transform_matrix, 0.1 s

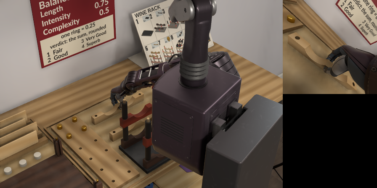R 597 -332 41, 1 0 -100, 98 -21 1, 17, tips 13 24 104, 20 54 105, 6 54 105, -8 34 53, -18 33 48. Base. Camera -387 739 1209, 50 -62 -61, -78 -62 -1
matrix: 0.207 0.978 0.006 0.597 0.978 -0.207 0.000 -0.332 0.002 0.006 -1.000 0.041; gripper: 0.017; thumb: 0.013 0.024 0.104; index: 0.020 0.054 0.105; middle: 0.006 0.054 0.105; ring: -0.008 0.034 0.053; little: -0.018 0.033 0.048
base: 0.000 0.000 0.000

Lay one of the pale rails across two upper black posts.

matrix: 0.207 0.978 0.007 0.597 0.978 -0.207 0.001 -0.332 0.002 0.007 -1.000 0.043; gripper: 0.002; thumb: 0.015 0.041 0.098; index: 0.018 0.044 0.102; middle: 0.005 0.045 0.101; ring: -0.008 0.034 0.051; little: -0.017 0.033 0.047
